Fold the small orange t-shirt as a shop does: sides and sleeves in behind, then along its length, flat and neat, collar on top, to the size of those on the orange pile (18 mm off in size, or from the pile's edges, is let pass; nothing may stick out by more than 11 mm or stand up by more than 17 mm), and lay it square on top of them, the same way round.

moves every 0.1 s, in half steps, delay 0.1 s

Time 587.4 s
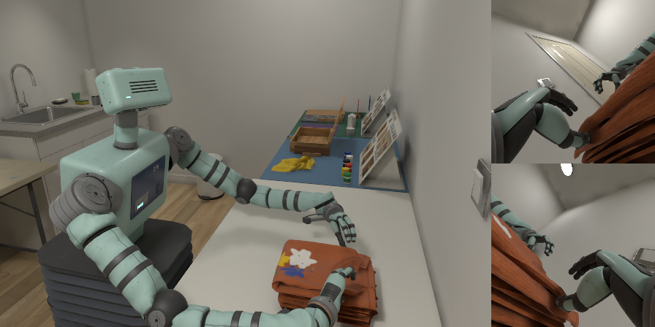C520 R556644429554558561538419543042t512512605i517567606m503567605e454639408 L568643475516557420489582556041t512488605i517434605m504433606e495639555

R505498518500504500500 L496498485500496500500
R504496515501504498500 L496498485500496500500
R504498515 L496496485500496500500
R503498517500502500500 L496496485
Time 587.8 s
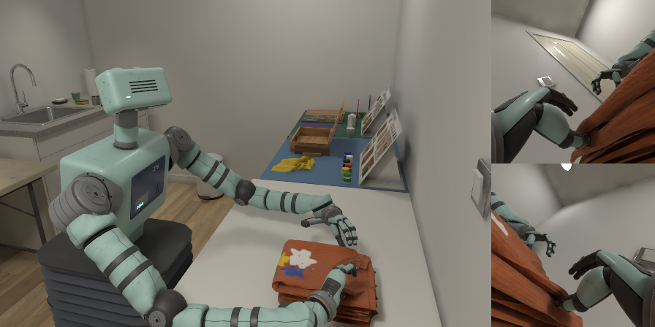C520 R557644433557558559540418542042t512512605i517567606m503567605e454641410 L568644471519557420487582556041t512488605i517434605m504433606e495640554

R506496516500504500500 L496496485500498500500
R504496515 L495496487500496500500
hold
R498496504 L496496498
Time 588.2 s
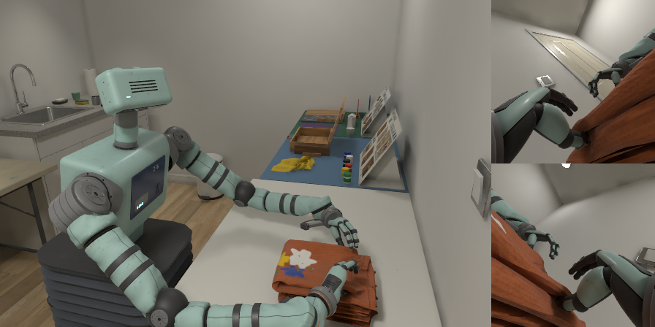C520 R559644436558558558541418541042t512512605i517567606m503567605e454642412 L568644468521557421485582556041t512488605i517434605m504433606e494640552

hold
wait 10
Rt500505500i500496500m500497500 Lt500496500i500503500m500504500
R497498501t500507500i500495500m500495500 L497498501t500495500i500505500m500505500
R497498501500502500500i500494500m500495500 L497498501498502499500t500495500i500505500m500505500
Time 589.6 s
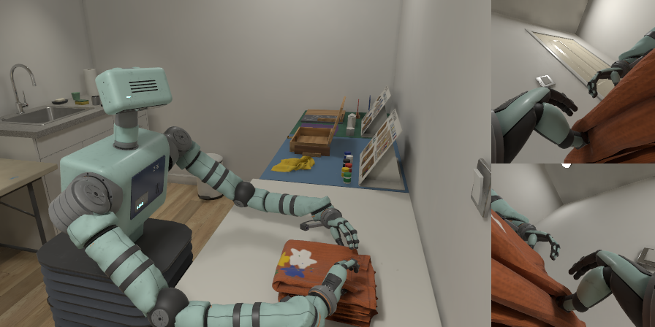C520 R559644436558558558541418541041t512513605i517566606m503566605e454642412 L567644468521557421485582555040t512487605i517434605m504434606e494640552

R497498501t500505500i500494500m500495500 Lt500495500i500506500m500506500
Rt500505500i500494500m500495500 Lt500495500i500506500m500506500
R497498501i500493500m500495500 L497498501t500496500i500506500m500506500
Rt500505500i500493500m500495500 Lt500495500i500506500m500506500
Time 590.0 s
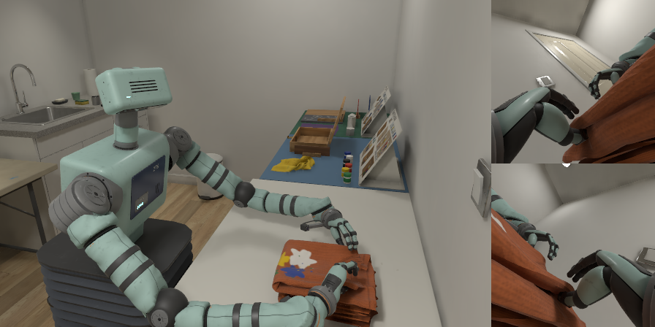C520 R559645436559558557541418540026t513520605i517558606m503560605e454642412 L567644468521557420486582555027t512481605i517442606m504442606e494640552

R497498501t500505500i500493500m500495500 L497498501t500495500i500506500m500506500
Rt500505500i500493500m500495500 L497498501t500495500i500506500m500506500
Rt500505500i500493500m500495500 L497498501t500495500i500506500m500506500
R497498501t500505500i500493500m500495500 Lt500495500i500506500m500506500
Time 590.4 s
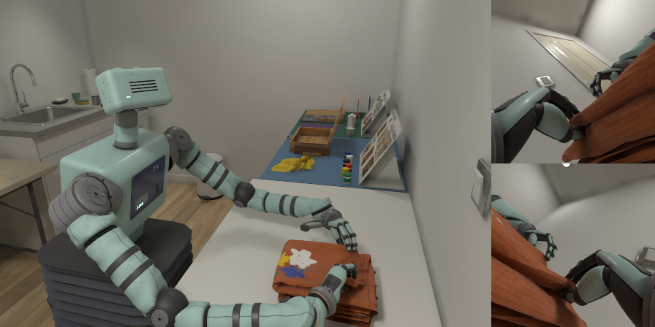C520 R559645436559558557541418540013t513526605i517550606m503554605e454642412 L567644468521557420486582555014t512476605i517449606m504449606e494640552

Rt500505500i500492499m500495500 L497498501t500494500i500506500m500506500
Rt500506500i500492498m500495500 Lt500494499i500507499m500506499
Rt500506500m500494500 Lt500494499i500507498m500506499
Rt500508499m500494499 Lt500493499i500507498m500506499
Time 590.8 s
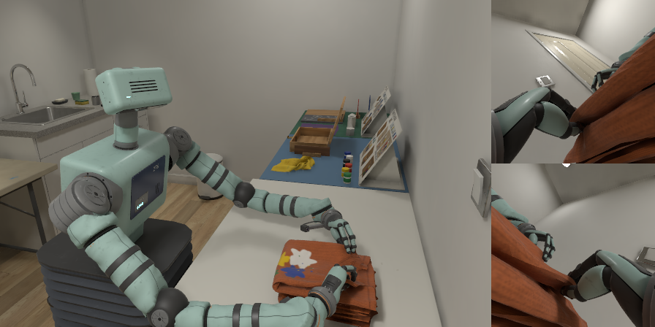C520 R559645436559558557541418540003t513530605i518543606m503548606e454642412 L568645468521557420486582555002t513471605i517455606m504456606e494640551

Rt500504498i500497499m500494499 Lt500497499i500502499m500501499
Rt500503498m500494499 Lt501485495i499510496m500505497
Rt500505498 Lt503473489i498517492m501509495
Rt502518495i499491497m501497498 Lt504466484i497521489m501512494
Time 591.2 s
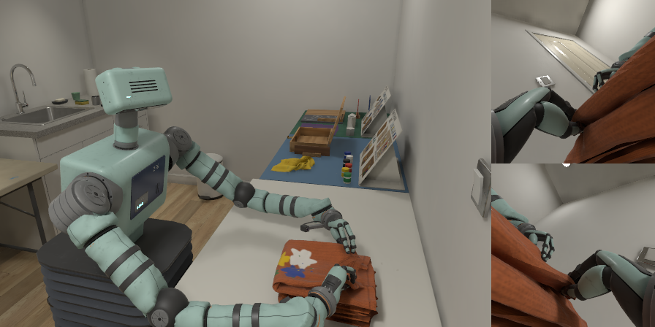C520 R559645436559558557541418540001t512529606i518542606m503542606e454642412 L567645468521557420486582555001t513472605i518458605m503458606e494640551

Rt503529489i498485493m501494496
Rt504536483i497480489m501491494
hold
hold
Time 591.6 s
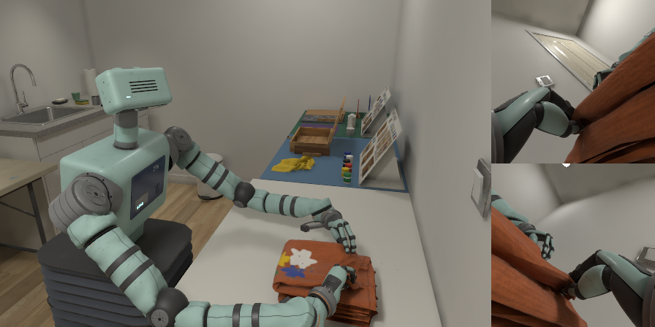C520 R559645436559558557541418540000t512531606i518543606m503543606e454642412 L567645468521557420486582555000t513470605i518457606m503458606e494640551

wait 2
R497490501 L497490501
R498484499500498500500 L497484501
R498482499 L500482500502498501500
R498484499 L502484501
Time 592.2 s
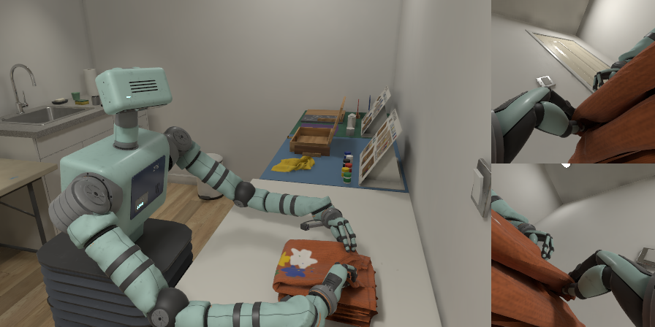C520 R559644436558558558541418541000t512531605i518543606m502543606e454642412 L568643468521557421486582555000t513470605i518457606m503458606e494640552

R500486500 L501486503
R503486499 L502488501
R507488499 L505488498
R511490496 L511490496
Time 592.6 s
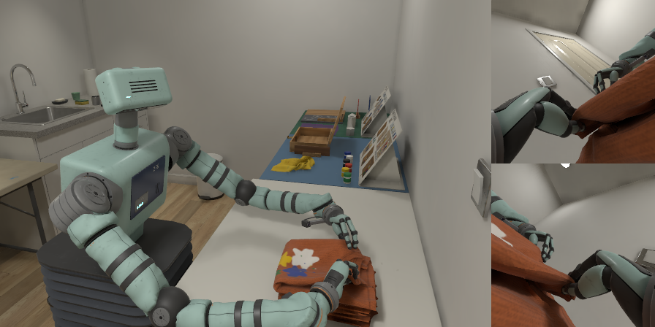C520 R560641436558558558541418541000t512531605i518543606m502543606e455640411 L569641468521558421485582556000t513470605i518457606m503458606e495639552

R511494496 L512492497
R510494498 L510494498
R508498497 L507498499
R507502499 L507502499
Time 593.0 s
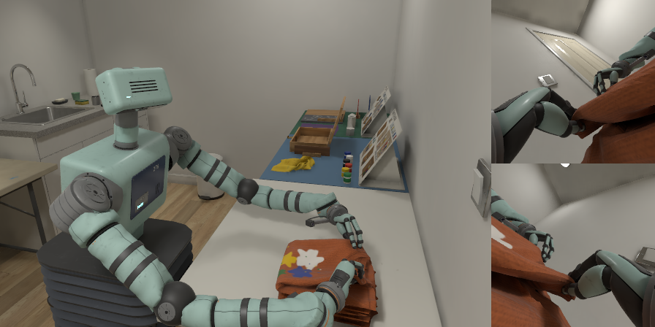C520 R563641435558558558541418541000t512531605i518543606m502543606e458637412 L572640467521557421485582555000t513470605i518457606m503458606e497636550

R504504500 L507506499
R505506498 L504506497
R503502499 L501502498
R497498501
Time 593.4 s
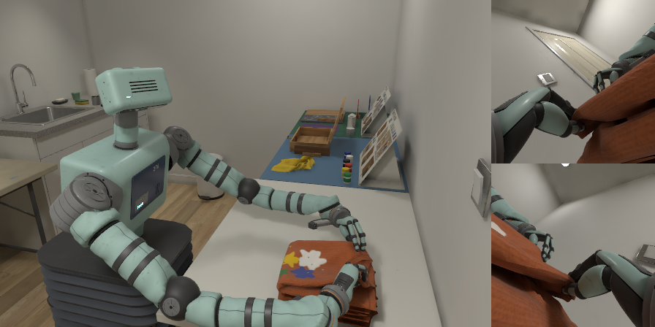C520 R565643434558557558541418541000t512531605i518543606m502543606e461635413 L574642466521557421485582555000t513470605i518457606m503458606e498635547

hold
hold
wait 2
R497500501 L496500503
R498504499 L496504503501502498500
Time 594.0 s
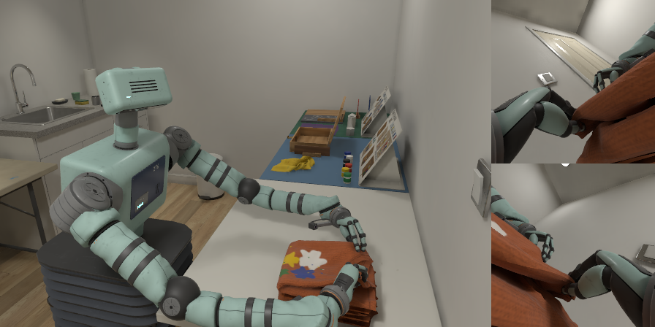C520 R565643434558558558541418541000t512531605i518543606m502543606e461635413 L574642466521558421485582555000t513470605i518457606m503458606e498634547

R496504498 L496504503
R496502500 L497502501
R496502503 L497502501
R496500503 L497500501
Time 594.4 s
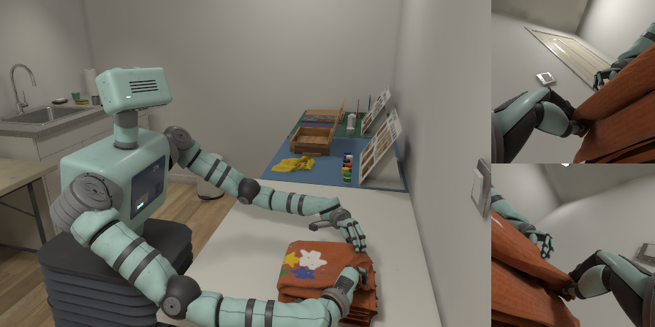C520 R565644434558558558541418541000t512531605i518543606m502543606e461635414 L574644467521558421486582556000t513470605i518457606m503458606e498634546

hold
hold
hold
Rt504529486i498481491m502493495 L495498502499500502500t503471486i497518491m501508495
Rt502511495i500499499m501505499 L493498501t501488495i499502499m500495499
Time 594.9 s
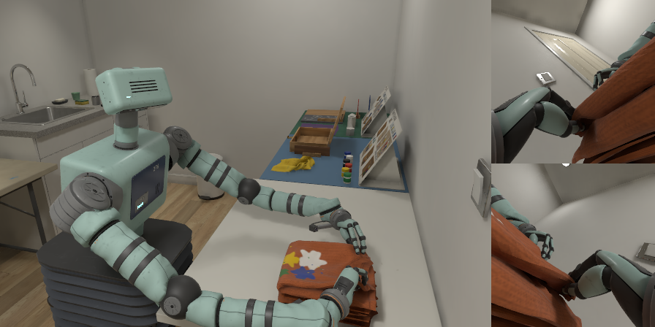C520 R565645434558558558541418541000t512531605i518543606m502543606e461635414 L574644467521558421486582556000t513470605i518457606m503458606e498634546

Rt500489499i500517501m501515500 Lt500510499i500482501m500481500
Rt500480499i500522500m500518500 L496494500t499519500i500478500m500477500
R495492502t500477500i499520499m500515500 L497492501t500521500i499480499m501481499
Rt500487500m500511500 L497490501t500512500
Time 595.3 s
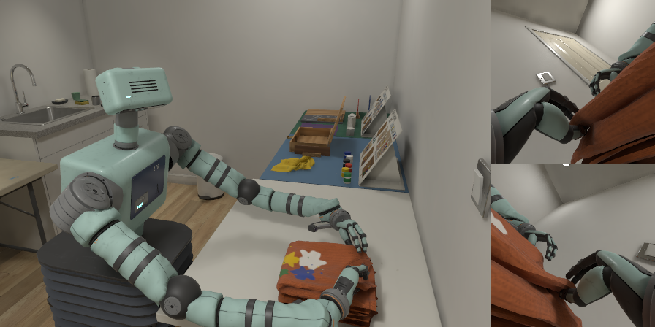C520 R565645434558558558541418541027t513520605i518560606m504559605e461635414 L573644466520558421485582556028t513481605i518440606m503439606e498635546

R496492500i500504499 Lm500497500
R497490501 L496492503i500499500
R497490501t500501500 L496492503
Rt500501500 L497492501
